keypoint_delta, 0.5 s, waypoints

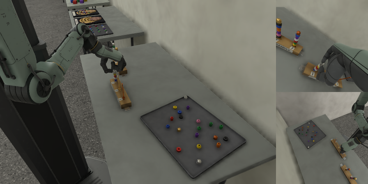R -133 504 826, 3 100 0, 98 -3 20, 8, tips 22 36 128, 24 72 131, 8 53 79, -13 50 70. Base. Camera 594, -2 61 79, 100 3 0

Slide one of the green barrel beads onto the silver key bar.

R500493500496499499505499501t500499500i500505500m499499511r500499509 B500500500
